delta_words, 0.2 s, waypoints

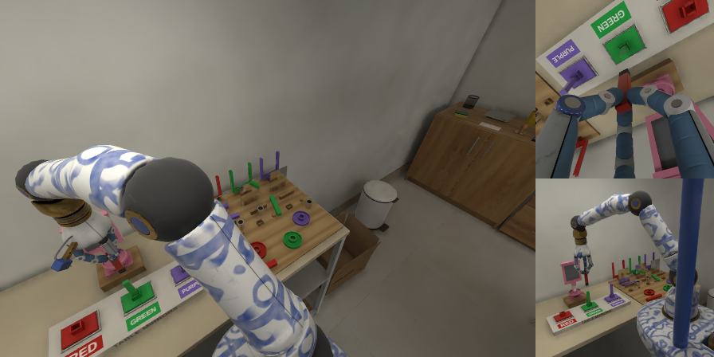R -400 522 319, 1 100 1, -91 0 42, 8, tips 0 -11 146, 10 6 145, -12 7 146. Base. Camera 1618, 0 65 76, 100 0 0

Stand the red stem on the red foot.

R left 44 down 9 near 33 tipaway 0 close 8t500511494i489494494m512491492 B500500500
